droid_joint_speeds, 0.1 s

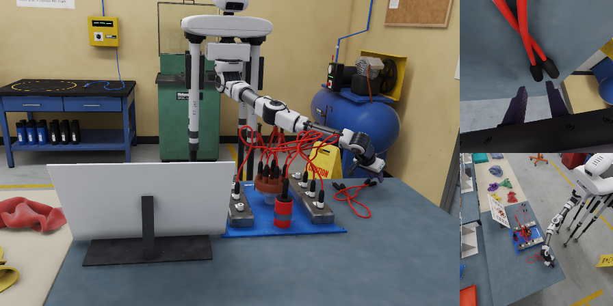R joints -20 77 -83 32 117 -68 105, 740 546 37, -29 59 -75, -90 -44 0, 32. Torso joints 675. Base. Camera 2011 -248 605, -93 14 -33, 14 99 4

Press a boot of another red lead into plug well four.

[-0.22, -0.06, 0.08, -0.37, 0.01, 0.01, -0.17, 0.66, 0.000, 0.000, 0.000, 0.00]
